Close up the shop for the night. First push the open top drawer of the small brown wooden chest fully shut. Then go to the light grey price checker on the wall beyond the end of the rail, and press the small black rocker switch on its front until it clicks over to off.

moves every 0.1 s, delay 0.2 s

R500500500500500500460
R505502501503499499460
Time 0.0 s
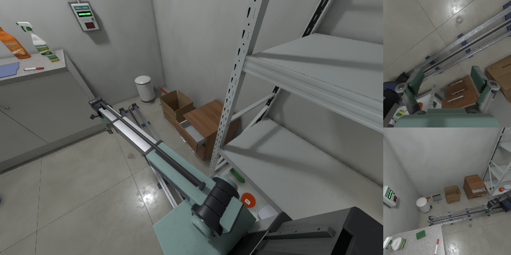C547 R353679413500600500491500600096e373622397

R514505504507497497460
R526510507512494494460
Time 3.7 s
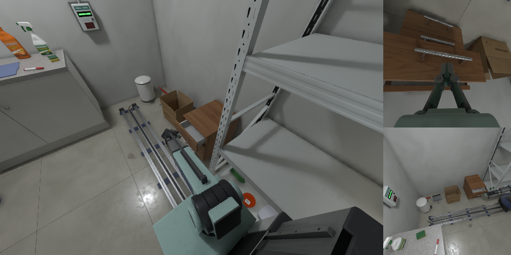C547 R475729432531579553414500551000e468674382

R529504522
R529502521
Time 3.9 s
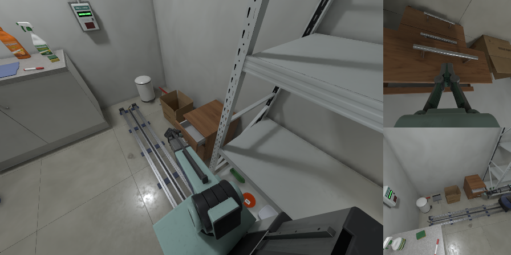C547 R480730436531579552414500551000e472675385

R529500521
R530500522
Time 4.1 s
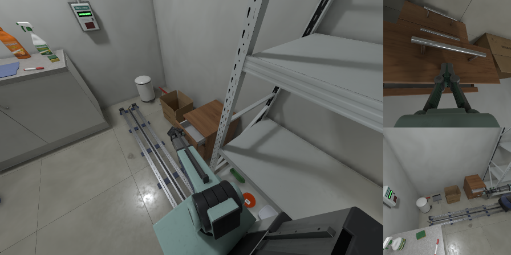C547 R485730440531579552414500551000e476675389

R530500522500501499500
R527500520
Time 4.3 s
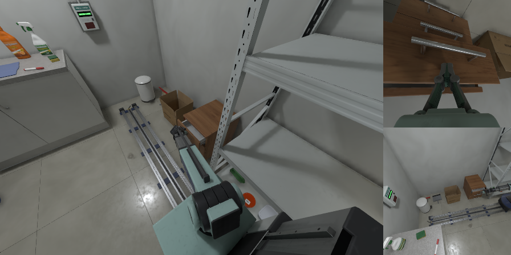C547 R491730444530579552414500551000e481675392

R524500517
R519500513
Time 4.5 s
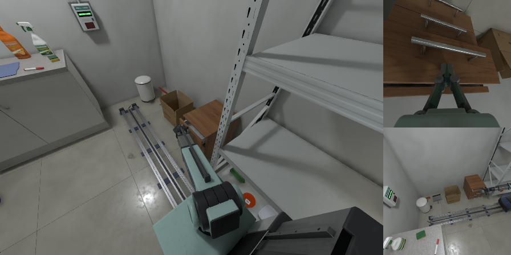C547 R496731447531579552414500551000e485676396

R514500510
R509500506
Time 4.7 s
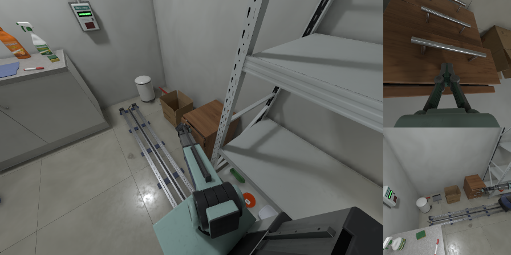C547 R499731450531579552414500551000e488676398

hold
hold
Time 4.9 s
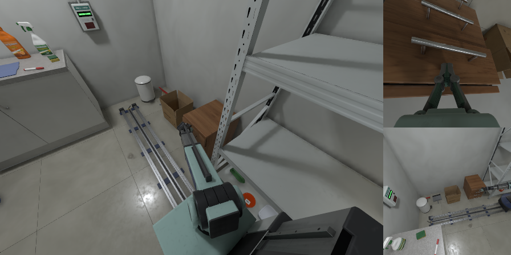C547 R501731451532579552414500551000e489676399

hold
hold
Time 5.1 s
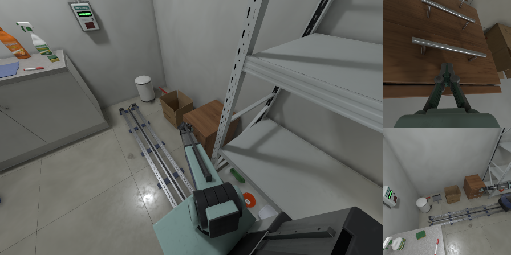C547 R502731452532579552414500551000e490676399

hold
R500500501
R502500502501499500500
R504500504
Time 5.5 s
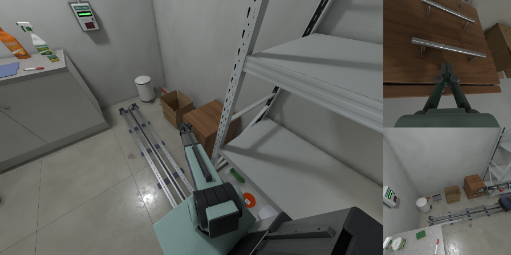C547 R502731452532579552414500551000e489676400

R505500504
R505500504
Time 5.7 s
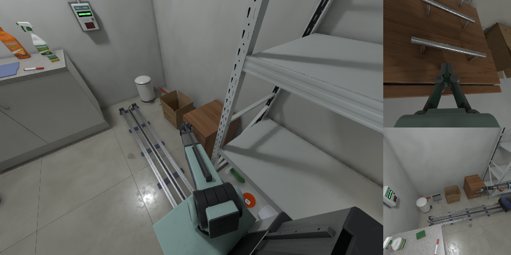C547 R502731452531579553414500551000e490676400

R506500504
R507500505
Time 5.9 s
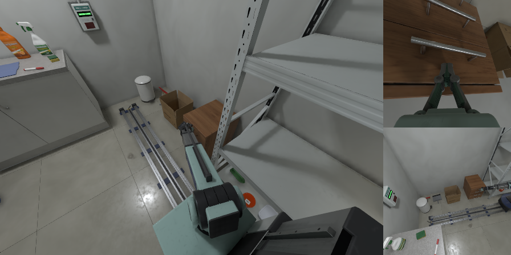C547 R503731453531579553414500551000e491676400

R500500500
hold
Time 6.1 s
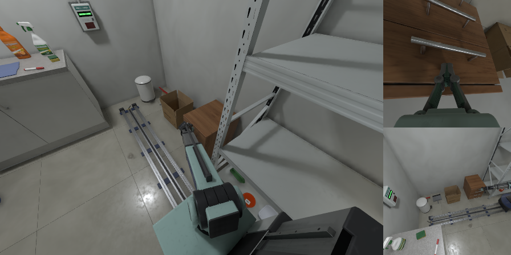C547 R503730453531579553414500551000e491676400

hold
hold
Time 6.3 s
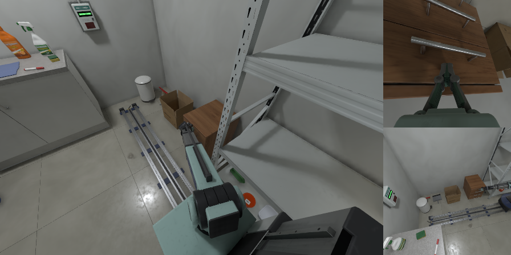C547 R503731453531579553414500550000e491676400

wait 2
R495494495
R487486490
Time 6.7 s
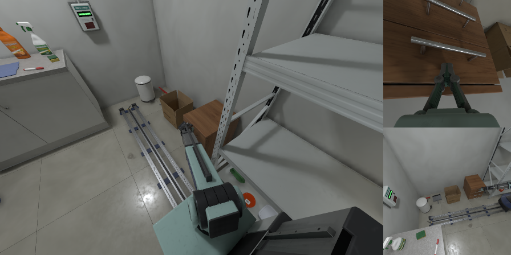C547 R503731453531579553414500550000e491676400

R478476484
R472468482500499500500
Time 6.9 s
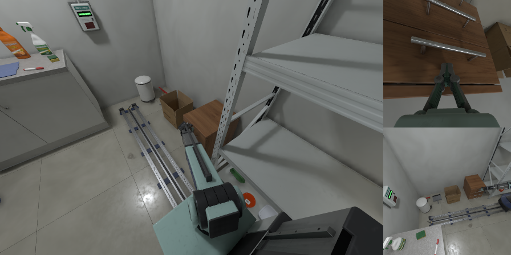C547 R502729452531579553414500551000e489674398

R468460482500497500500
R464454484501495500500
